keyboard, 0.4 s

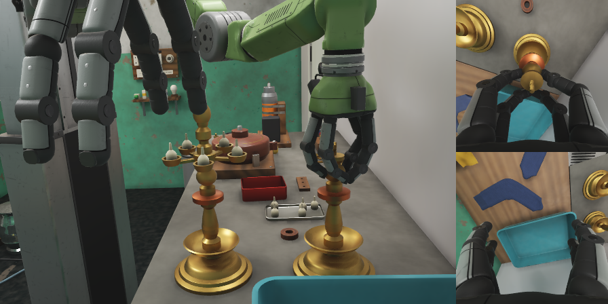R -69 49 288, 0 100 0, 31 0 95, 126, tips 18 -74 147, 18 74 147, -18 74 147, -18 -74 147. L 163 209 604, 0 100 0, 96 0 28, 23, tips 18 19 145, 18 -20 145, -18 -4 145, -18 4 145. Base. Camera 391, -2 27 96, 100 6 0

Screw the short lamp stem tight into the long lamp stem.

L> a4 f1 s1 e13 x15
